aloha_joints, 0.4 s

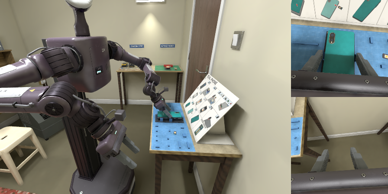R joints 111 111 -117 131 -48 -17 -87, 436 -377 166, 64 9 -77, 14 -99 0, 50. L joints 58 39 -83 109 -61 -66 -32, 514 124 49, 65 11 -76, 17 -99 0, 77. Torso joints 732. Base. Camera 559 -687 535, -23 88 -42, 97 24 -2
[1.009, 0.689, -1.451, 1.901, -1.067, -1.156, -0.556, 0.70, 1.932, 1.943, -2.044, 2.294, -0.840, -0.295, -1.510, 0.46, 0.732, 0.000, 0.000, 0.000]

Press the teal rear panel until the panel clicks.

[0.997, 0.681, -1.411, 1.910, -1.137, -1.161, -0.519, 0.42, 1.932, 1.943, -2.045, 2.294, -0.839, -0.295, -1.510, 0.46, 0.732, 0.000, 0.000, 0.000]
